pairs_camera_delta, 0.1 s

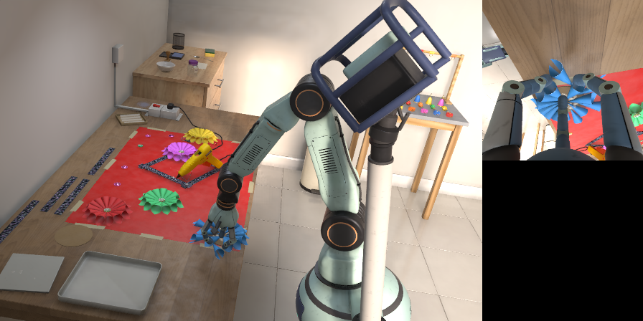R -70 253 1517, -16 81 57, -68 -51 53, 39, tips 0 -27 147, 24 14 147, -23 14 147. Base. Camera 1722, 13 -88 -45

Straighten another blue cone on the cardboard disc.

position x=+1 y=+0 z=-3 rotation rx=-7.3 ry=+20.0 rz=+11.9 grip=-1 index index_x=+0 index_y=+0 index_z=+0 middle middle_x=+0 middle_y=+0 middle_z=+0
